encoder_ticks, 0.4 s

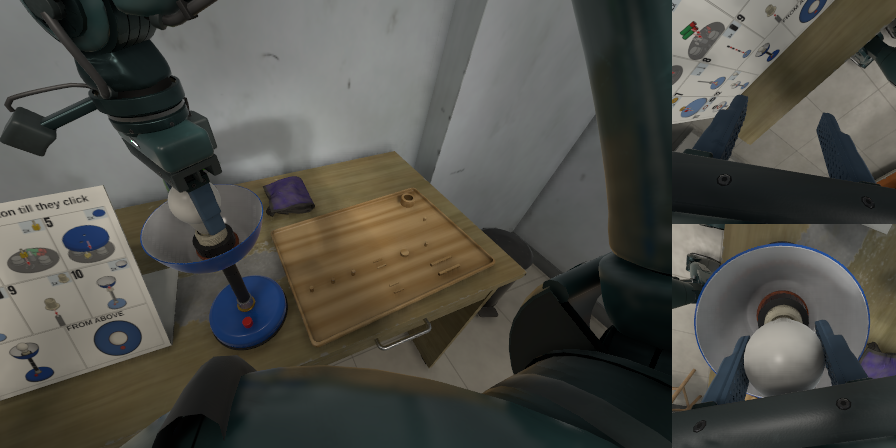R joints 140 -1 -123 90 -35 69 125, 398 42 277, 2 0 -100, 88 48 2, 55. L joints 115 73 -88 108 105 -111 -20, 380 361 300, 1 0 -100, -85 -52 -1, 64. Torso joints 320. Base. Head -22 45. Camera 104 -30 500, 66 -26 -71, -37 -93 0
3645,2042,643,3070,1648,2828,3470,55,3357,2875,1043,3281,3248,783,1819,64,320,0,0,2048,1800,2559

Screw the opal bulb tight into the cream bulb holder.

3645,2039,643,3068,1649,2835,3470,75,3357,2875,1043,3280,3248,783,1819,64,320,0,0,2048,1801,2559
